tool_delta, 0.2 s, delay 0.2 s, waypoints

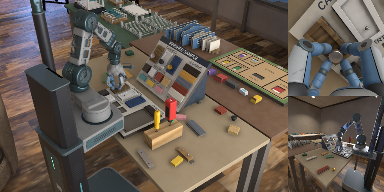R -179 1083 1636, 0 100 0, -78 0 -63, 34, tips 0 -26 157, 26 0 157, 0 26 157, -27 0 157. Base. Camera 1137, -1 58 82, 100 1 0

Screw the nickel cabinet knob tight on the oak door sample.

R500499500500500500497t500502501i497500501m500498501r503500501 B500500500
